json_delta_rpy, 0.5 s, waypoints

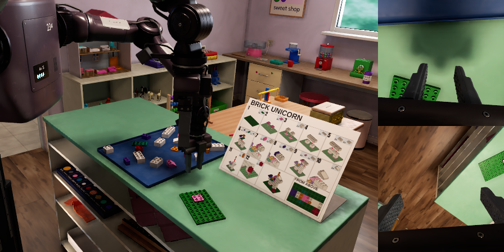R 488 -153 378, 0 0 -100, 0 100 0, 110. L 511 243 62, 0 0 -100, 80 60 0, 37. Base. Camera 509 -782 644, -2 92 -38, 100 4 5

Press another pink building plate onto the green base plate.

{"right": {"position": {"x": 0.2, "y": 0.4, "z": -0.3}}, "left": {"position": {"x": -32.7, "y": 198.7, "z": 5.5}, "rotation": {"roll": 0.0, "pitch": -0.1, "yaw": 21.9}}, "base": {"forward": 0.0, "left": -0.1, "turn_left": 0.0}}
